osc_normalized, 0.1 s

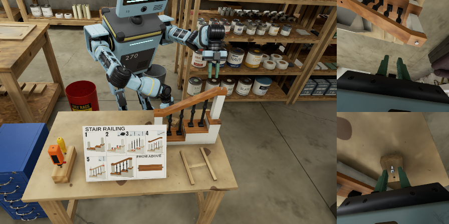R 476 26 56, 21 13 -97, -51 86 0, 28. L 715 91 486, 41 -23 -88, 49 87 -1, 24. Base. Camera 1334 -673 1058, -59 47 -66, 58 81 7

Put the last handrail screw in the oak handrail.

[0.002, -0.001, -0.002, -0.014, -0.003, 0.001, 0.99, 0.000, 0.000, 0.000, 0.000, 0.000, 0.000, 0.57, 0.000, 0.000, 0.000]
